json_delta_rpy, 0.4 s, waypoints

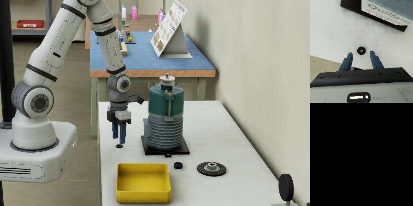R 323 220 757, 0 0 -100, 57 -82 0, 48. Base. Camera 558 -1609 1531, -5 95 -32, 100 6 3

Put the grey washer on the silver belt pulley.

{"arm": {"position": {"x": 1.9, "y": 0.7, "z": -15.5}, "rotation": {"roll": 0.1, "pitch": -0.1, "yaw": 0.0}}, "base": {"forward": -0.1, "left": 0.1, "turn_left": -0.1}}
